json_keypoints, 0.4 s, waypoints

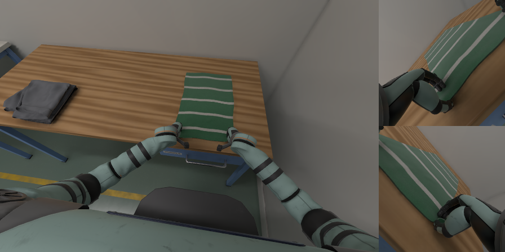R 452 -126 814, 9 0 -100, 100 3 9, 14, tips 14 31 101, 17 54 103, 3 60 104. L 446 119 814, 9 0 -100, -100 3 -9, 31, tips 13 -19 104, 18 -62 105, 4 -64 105. Base. Head 8 55. Camera 80 10 1470, 54 8 -84, 14 -99 0
{"right": {"points": [441.2, -126.9, 933.2, 434.8, -127.0, 812.1, 468.5, -125.8, 815.1], "thumb": [14.0, 30.8, 100.8], "index": [17.0, 54.3, 103.4], "middle": [3.3, 60.4, 103.5]}, "left": {"points": [435.0, 119.4, 933.7, 420.1, 120.1, 811.9, 471.1, 118.4, 816.5], "thumb": [12.9, -18.8, 103.9], "index": [17.8, -61.6, 104.7], "middle": [3.7, -63.7, 105.2]}, "base": [0.0, 0.0, 0.000], "head": [0.140, 0.962]}

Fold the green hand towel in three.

{"right": {"points": [444.0, -127.5, 933.4, 444.6, -127.4, 812.9, 464.5, -126.7, 814.7], "thumb": [14.4, 41.8, 98.4], "index": [17.0, 44.0, 101.1], "middle": [3.3, 50.3, 102.0]}, "left": {"points": [438.5, 118.7, 933.8, 439.2, 119.0, 813.4, 459.1, 118.3, 815.1], "thumb": [15.2, -43.1, 96.5], "index": [16.8, -44.1, 101.2], "middle": [3.7, -52.3, 102.7]}}
